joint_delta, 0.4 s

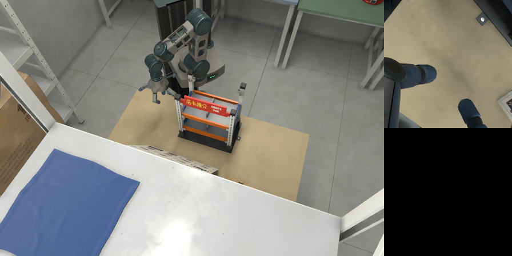R joints 10 73 -13 136 0 57 -39, 254 -262 194, 0 0 -100, 72 -69 0, 46, tips 0 -32 157, 126 0 136, 0 32 157, -124 0 137. Torso joints 585. Base. Camera 1277 -448 1481, -50 17 -85, 39 92 -4

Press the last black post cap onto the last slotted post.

R496500501508501488503500m500500500r498500498 B500500500
